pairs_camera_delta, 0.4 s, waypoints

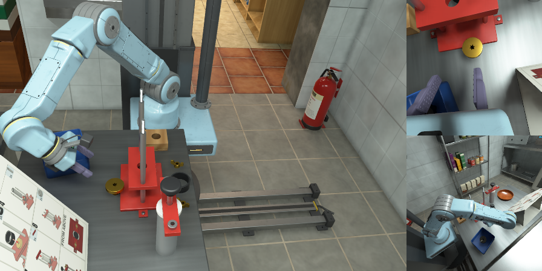R -298 93 946, 57 55 61, 18 64 -75, 62. Camera 804, 11 -76 -65

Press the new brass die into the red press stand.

position x=+27 y=+32 z=-3 rotation rx=+4.2 ry=+13.9 rz=-13.9
